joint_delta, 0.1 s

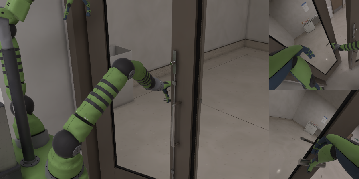R joints -15 49 -1 85 -121 26 114, 851 -72 1041, 41 0 -91, 91 0 41, 44, tips 15 11 147, 23 71 144, 6 71 144. L joints -27 0 21 63 -40 99 29, 405 178 1573, 0 0 -100, -100 0 0, 118, tips 15 27 141, 23 -110 144, 6 -110 144. Torso joints 514. Camera -440 -1309 1891, 58 71 -40, 76 -64 -3

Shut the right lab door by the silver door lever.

R523528519505432521556500t500500500i500501500m500500500
